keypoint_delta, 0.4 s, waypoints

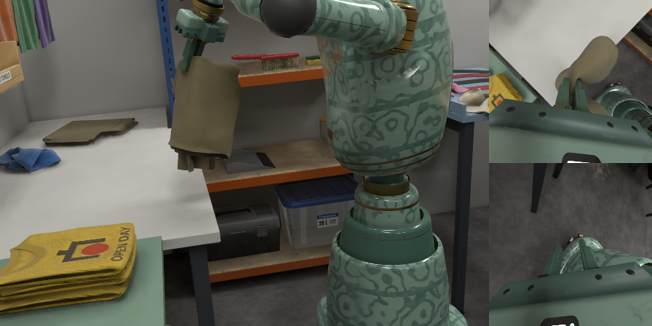R 489 720 1645, 55 78 -29, 37 -54 -76, 32. L -140 138 1186, -42 89 19, 74 21 64, 8. Base. Camera 1243, -3 31 95, 100 8 0

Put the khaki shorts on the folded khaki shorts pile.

R500500500 L500499500497500498503502503 B541484459
